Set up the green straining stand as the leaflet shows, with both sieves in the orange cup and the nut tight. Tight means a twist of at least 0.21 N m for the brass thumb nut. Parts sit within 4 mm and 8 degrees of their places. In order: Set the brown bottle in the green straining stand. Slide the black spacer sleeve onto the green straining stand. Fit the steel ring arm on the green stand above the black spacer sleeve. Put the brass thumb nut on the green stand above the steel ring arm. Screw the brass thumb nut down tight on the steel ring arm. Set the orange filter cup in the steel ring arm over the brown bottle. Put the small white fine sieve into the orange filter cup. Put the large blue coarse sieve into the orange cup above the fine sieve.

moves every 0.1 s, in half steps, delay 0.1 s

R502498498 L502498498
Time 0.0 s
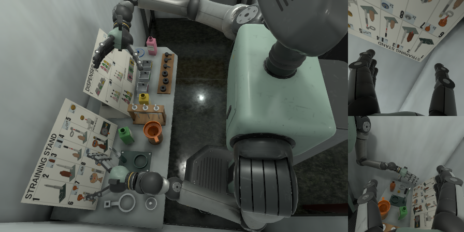C561 R445621372503512401406467493126t500425645i523574647m500574647r477574647e517629456 L415673285402516514491532405126t500576645i523426647m500426647r477426647e556685253

B500497502
B498490509
B497480518
B495470527
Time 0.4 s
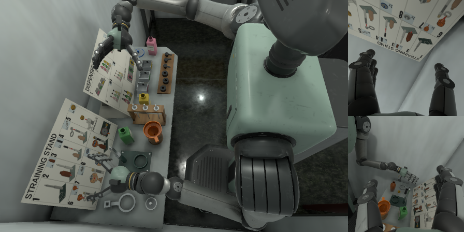C561 R444621372505512401406467491126t500425645i523574647m500574647r477574647e516629457 L416673284402516512493532405126t500576645i523426647m500426647r477426647e557685255

B494460535
B493452542
B493446548
B493442551
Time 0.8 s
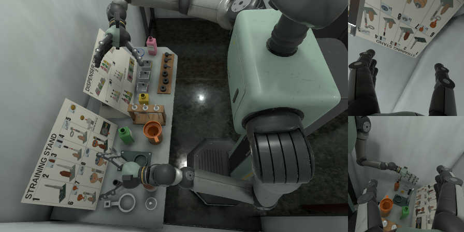C561 R445621376516512402408467481126t500425645i523574647m500574647r477574647e508629467 L427673286401516501504532405126t500576645i523426647m500426647r477426647e569685270

B493438555
B492436558
B492436557
B492438555
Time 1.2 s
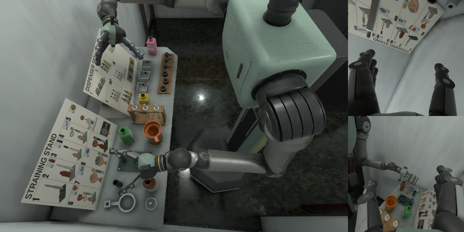C561 R444621382532512406412467466126t500425645i523574647m500574647r477574647e491629481 L441673290403516484520532407126t500576645i523426647m500426647r477426647e584686298

B493441552
B493445549
B494453542
B494460536
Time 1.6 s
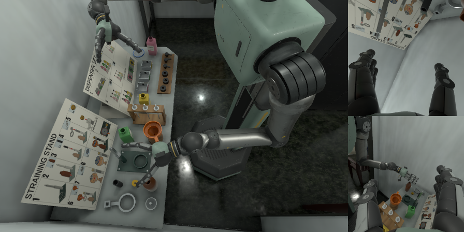C561 R442621388546511412418467453126t500425645i523574647m500574647r477574647e472629493 L454673297406516470534531411126t500576645i523426647m500426647r477426647e593686326

B495468529
B496477521
R507498497 B498488511
hold
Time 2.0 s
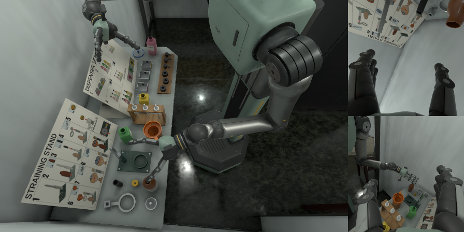C561 R441621390553512416422467446126t500425645i523574647m500574647r477574647e461629497 L460673300409516462541531414126t500576645i523426647m500426647r477426647e597685343

hold
hold
hold
hold
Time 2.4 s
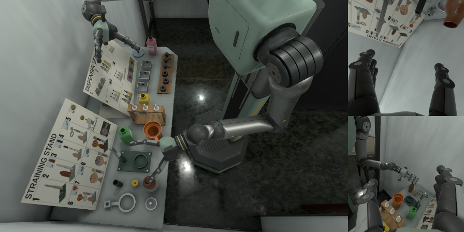C561 R441621388553512416423467446126t500425645i523574647m500574647r477574647e461629498 L460673299409516462541532414126t500576645i523426647m500426647r477426647e598685344

hold
hold
hold
hold
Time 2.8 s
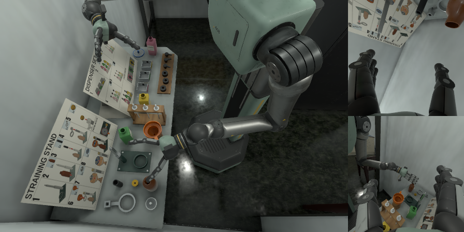C561 R441621389553512416422467446126t500425645i523574647m500574647r477574647e461629498 L460673300409516462541531414126t500576645i523426647m500426647r477426647e598685344

hold
L498496500491506491500t500497500i500503500m500503500r500503500
L494492499481514481500t500493500i500507500m500507500r500507500
L490488497471520476500t500490500i500510500m500510500r500510500
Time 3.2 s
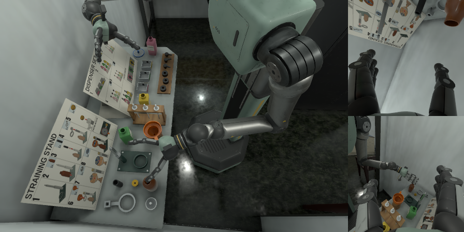C561 R441621389553512416422467446126t500425645i523574647m500574647r477574647e461629498 L459673300408518464539525412126t500574645i523428647m500428647r477428647e597685342

L489488494466524471500t500489500i500510500m500510500r500510500
L488486496462530468500t500490500i500510500m500510500r500510500
L488486496458534466500t500492500i500511500m500511500r500511500
L491488495456534467500t500494500i500511500m500511500r500511500
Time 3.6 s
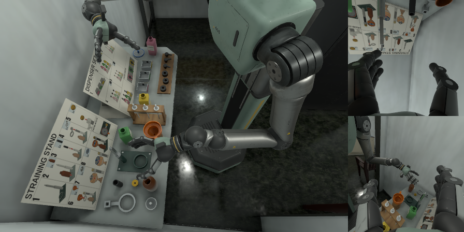C561 R441621389553512416422467446126t500425645i523574647m500574647r477574647e461629498 L456671300408528474526498403107t500563645i523439647m500439647r477439647e595683323

L493488495456536467500t500494500i500504500m500504500r500504500
L492490497458538470500t500494500i500504500m500504500r500504500
L495490495460538470500t500498500i500501500m500501500r500501500
L494492497460540472500t500498500i500505500m500505500r500505500
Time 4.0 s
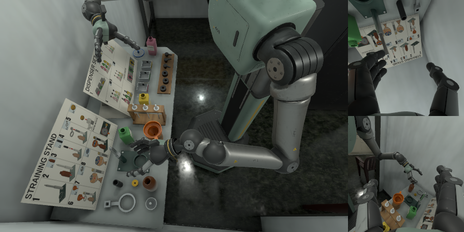C561 R441621389553512416422467446126t500425645i523574647m500574647r477574647e461629498 L454669299411545488491459409090t500556646i523448647m500448647r477448647e589672299

L497492495459542474500t500502499i500501500m500501500r500501500
L499494496459544474500t500498499i500501500m500501500r500501500
L501494496459544474500t500497500i500501500m500501500r500501500
L501496496459544476500t500488500i500506500m500506500r500506500
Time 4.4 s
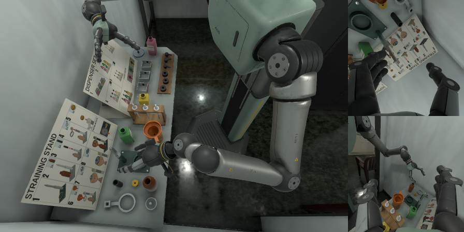C561 R441621389553512416422467446126t500425645i523574647m500574647r477574647e461629498 L453668299418557497461440430088t500556645i523450647m500450647r477450647e578659282

L500496498461546478500t500498500i500500499m500500499r500500499e453446463
L502498498462548480500t500499500i500499500m500499500r500499500e461440462
L505498497460548480500e468428459
L509502495460548482500e473422462
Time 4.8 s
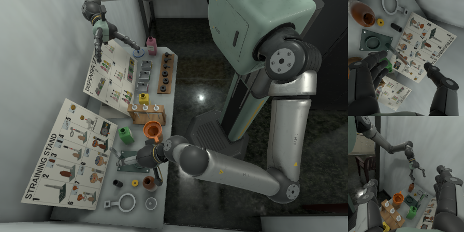C561 R441621389553512416422467446126t500425645i523574647m500574647r477574647e461629498 L453668298429571505431433475082t500551645i523451647m500451647r477451647e569646274

L509502495462548484500e476424468
L510506497462546484500e477434475
L513508496462548486500e481440481
L517512494460548486500e482450487
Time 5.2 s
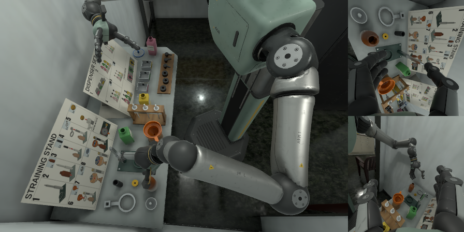C561 R441621389553512416422467446126t500425645i523574647m500574647r477574647e461629498 L455670297440580506423440522083t500551645i523450647m500450647r477450647e564630266

L519516495459548488500e483464493
L521522495457546488500e484478496
L525530494457544490500e492484497
L529542492453540491500e496492499
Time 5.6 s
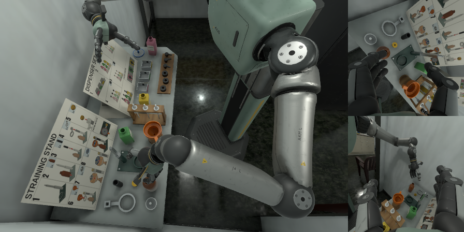C561 R441621389553512416422467446126t500425645i523574647m500574647r477574647e461629498 L459675295448585499434460564083t500551645i523450647m500450647r477450647e561622264

L534554491451532493500
L532564490456520494500
L526570490464510495500
L517564492474502498500
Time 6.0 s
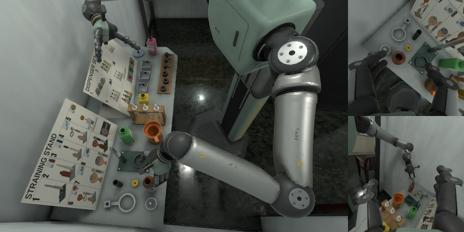C561 R441621389553512416422467446126t500425645i523574647m500574647r477574647e461629498 L465687292450585481449489585083t500551645i523450647m500450647r477450647e562623264

L513558494482496499500
L507542495490496499500
L505530497494496499500
L502514498
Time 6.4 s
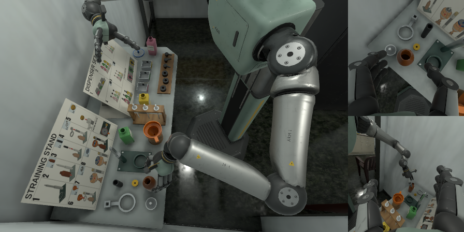C561 R441621389553512416422467446126t500425645i523574647m500574647r477574647e461629498 L467699290451582470448500585083t500551645i523450647m500450647r477450647e561628266

L502504500
hold
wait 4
L502496502
hold
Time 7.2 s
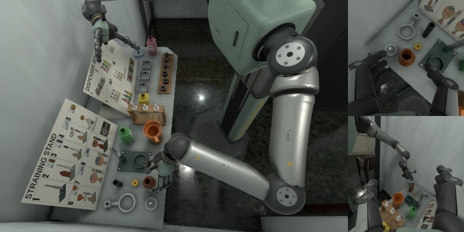C561 R441621389553512416422467446126t500425645i523574647m500574647r477574647e461629498 L467700290452582470447500585083t500551645i523450647m500450647r477450647e561629266

L502496502
hold
hold
L498514498t500498500i500501500m500501500r500501500
L493532495t500495500i500505500m500505500r500505500
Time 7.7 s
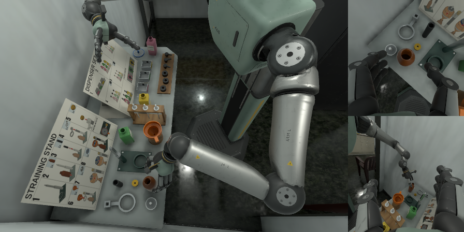C561 R441621389553512416422467446126t500425645i523574647m500574647r477574647e461629498 L467700290452582470447500585083t500551645i523450647m500450647r477450647e561629266

L491542493500502500500
L489544490i500505500m500505500r500505500
L489540490i500505500m500505500r500505500
L489534492t500498500i500505500m500505500r500505500
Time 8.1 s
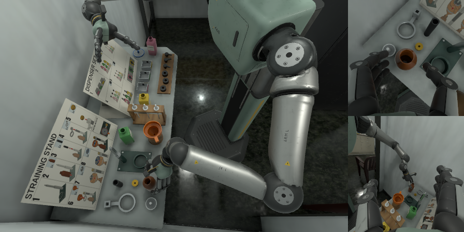C561 R441621389553512416422467446126t500425645i523574647m500574647r477574647e461629498 L465707289452582470448500585076t500548645i523454647m500454647r477454647e561632267

L491524495
L494518497t500497500
Lt500497500
Lt500496500
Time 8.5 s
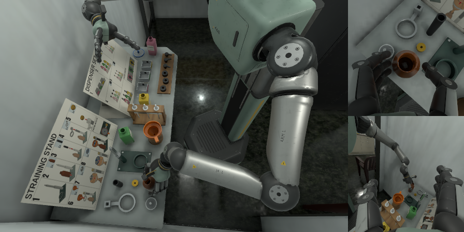C561 R441621389553512416422467446126t500425645i523574647m500574647r477574647e461629498 L462714287451582470448500585069t500546645i523459647m500459647r477459647e561634268

Li500503500m500503500r500503500
Lt500499500i500501500m500501500r500501500
L502500500t500498500i500501500m500501500r500501500
Lt500499500i500499500m500499500r500499500
Lt500497500i500504500m500504500r500504500
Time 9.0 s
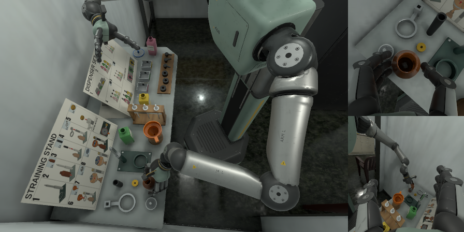C561 R441621389553512416422467446126t500425645i523574647m500574647r477574647e461629498 L462715287451582470448500585064t500543645i523461647m500461647r477461647e561634269

L500500500t500494500i500507500m500507500r500507500
Lt500491500i500510500m500510500r500510500
Lt500488500i500512500m500512500r500512500
Lt500488500i500505500m500505500r500505500
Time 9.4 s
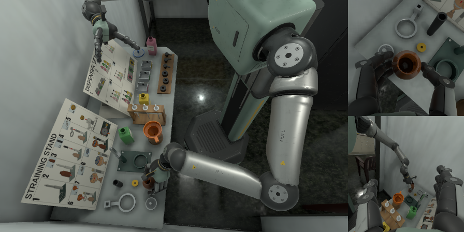C561 R441621389553512416422467446126t500425645i523574647m500574647r477574647e461629498 L461715287451582470448500585055t500538645i523466647m500466647r477466647e561634269

Lt500501500i500505500m500500499r500505500
Lt500494498i500502499m500505498r500502499
Lt500486496i500507498m500511498r500507498
Lt500476493i500510497m500514497r500510497
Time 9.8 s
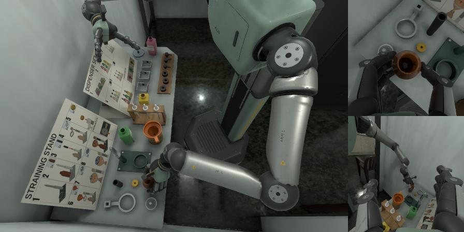C561 R441621389553512416422467446126t500425645i523574647m500574647r477574647e461629498 L461715287451582470448500585053t500536646i523472647m500466647r477472647e561634269

Lt500475492i500510497m500515497r500511497
Lt500476493i500511497r500511497
L502488500m500516497
L502470500r500512497
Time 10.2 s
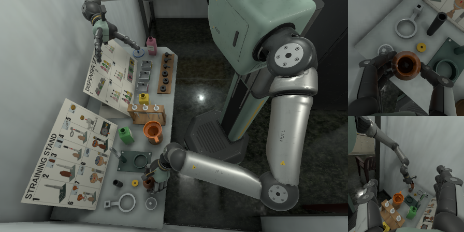C561 R441621389553512416422467446126t500425645i523574647m500574647r477574647e461629498 L461715287451582470448500585049t500534645i523473646m500467647r477472646e561634269

L496454512500504500500
L486448530500514498500
L470456554500522498500
L457474573500528500500
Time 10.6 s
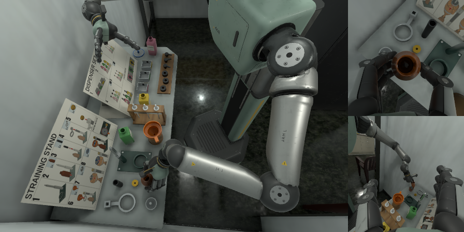C561 R441621389553512416422467446126t500425645i523574647m500574647r477574647e461629498 L460707290450582473452500588049t500534645i523473646m500467647r477472646e559632268

L454486582500530500500
L457490577500528500500
L465494564500524500500e463518519
L474504551500516500500e471518518
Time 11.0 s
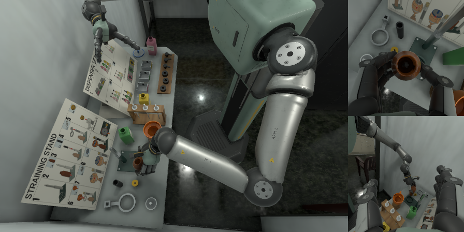C561 R441621389553512416422467446126t500425645i523574647m500574647r477574647e461629498 L451703307446582483471500596049t500534645i523473646m500467647r477472646e550634271

L485512534500510502500
L494518515
L499516504
L502508500
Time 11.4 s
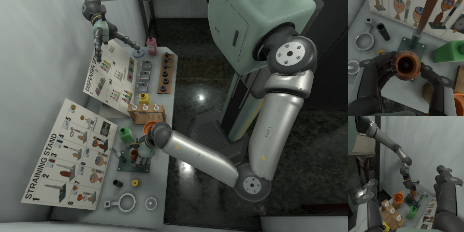C561 R441621389553512416422467446126t500425645i523574647m500574647r477574647e461629498 L447705315444582488479500598049t500534645i523473646m500467647r477472646e546637274

hold
hold
hold
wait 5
L504500501500500498500
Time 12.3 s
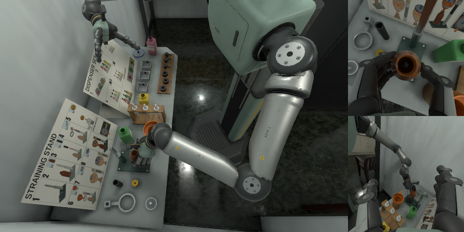C561 R441621389553512416422467446126t500425645i523574647m500574647r477574647e461629498 L446707315444582488479500598049t500534645i523473646m500467647r477472646e546637274

L502504500501500496500
L500506500499500496500
L502506502499500496500
L502508502
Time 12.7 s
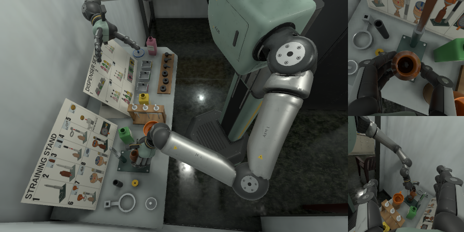C561 R441621389553512416422467446126t500425645i523574647m500574647r477574647e461629498 L446708315446583488480501598049t500534645i523473646m500467647r477472646e545637275

L502508500500500498500
L502508500
L502506500
L502508500
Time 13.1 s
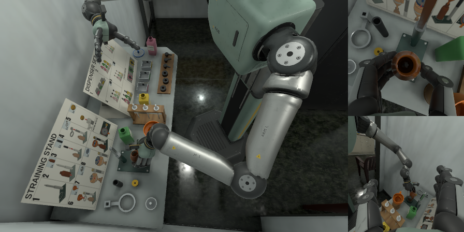C561 R441621389553512416422467446126t500425645i523574647m500574647r477574647e461629498 L446710315447584488480502598049t500534645i523473646m500467647r477472646e544638276

L502508500
L504508501
L504508501
L502508500
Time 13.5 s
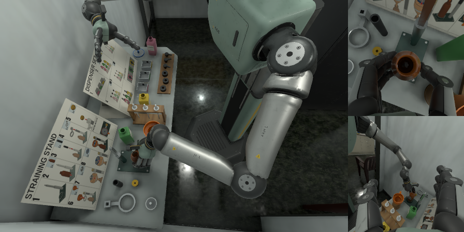C561 R441621389553512416422467446126t500425645i523574647m500574647r477574647e461629498 L447712315447584488480501598049t500534645i523473646m500467647r477472646e544639276

L502508500
L502506500
hold
hold
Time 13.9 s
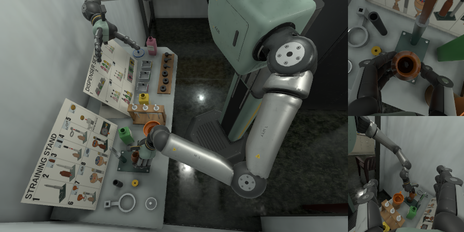C561 R441621389553512416422467446126t500425645i523574647m500574647r477574647e461629498 L446714315447584488479501598049t500534645i523473646m500467647r477472646e544639276

Lt500481496i500504500m500513498r500508499
Lt500495502i500489503m500500502r500492502
Lt500517506i500455500m500480504r500460502
Lt500534503i500439491m500469502r500436489
Lt500540499i500443484m500466498r500442485
Lt500530496i500462482m500476496r500466485
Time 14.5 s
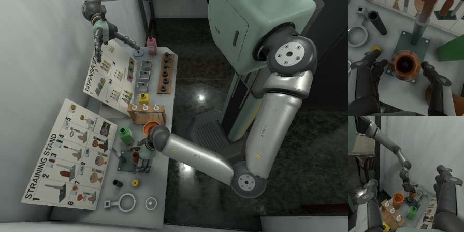C561 R441621389553512416422467446126t500425645i523574647m500574647r477574647e461629498 L446714315447584488480502598090t500552650i523426646m500444651r477427646e544640276

Lt500516496r500485491
Lt500509496i500490492r500491493
Lr500493495
L506486501t500500499i500498498m500503500r500494495
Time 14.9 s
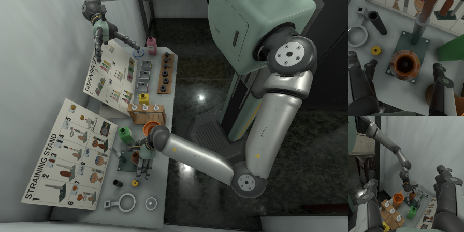C561 R441621389553512416422467446126t500425645i523574647m500574647r477574647e461629498 L446714315447584488480501598126t500573646i523399631m500427647r477402633e544639276

L514466502t500495500m500507500
L518444501500498502500t500491500m500510500
L520426499500496502500t500489500m500510500
L508414487500492500500t500490499m500510499
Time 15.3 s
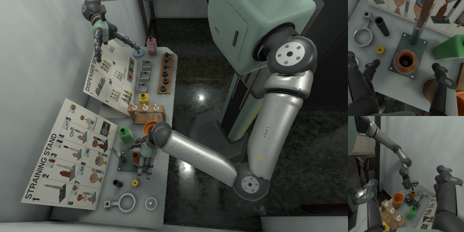C561 R441621389553512416422467446126t500425645i523574647m500574647r477574647e461629498 L449706315447584487479501598115t500568646i523397629m500435647r477398629e545637275

L486410472500490500500t500492499m500510499
L462426452500490502500t500494499m500510499
L447452434500490502500t500494500m500510500
L442484427500490502500t500493500m500511500
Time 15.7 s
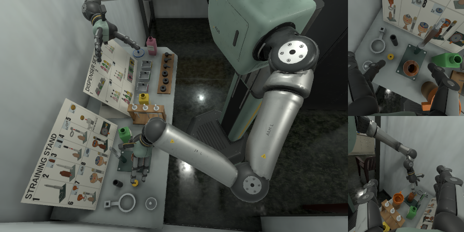C561 R441621389553512416422467446126t500425645i523574647m500574647r477574647e461629498 L444689307447583484472501596094t500559645i523397629m500448646r477397629e542630273

L444512429500490502500t500492500m500512500
L452534441502490502500t500491500m500512500
L464548456500492502500t500491500m500512500
L476554470500494502500t500491500m500505500
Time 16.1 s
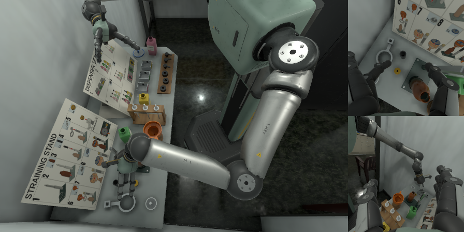C561 R441621389553512416422467446126t500425645i523574647m500574647r477574647e461629498 L432693293447583480465500594072t500551645i523397629m500461646r477397629e538629275

L484550484t500491500m500505500
L489540490500498502500t500491500m500504500
L493534495t500491500
L496520497t500490500m500502500
